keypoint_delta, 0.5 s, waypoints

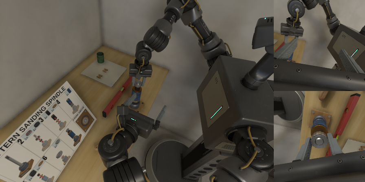R 76 596 570, 0 100 0, -100 0 -4, 41. L 91 429 318, 50 7 86, 86 -14 -49, 110. Camera 829, 9 75 65, 99 -11 0

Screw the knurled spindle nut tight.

R501500500460501457538500540 L500500500
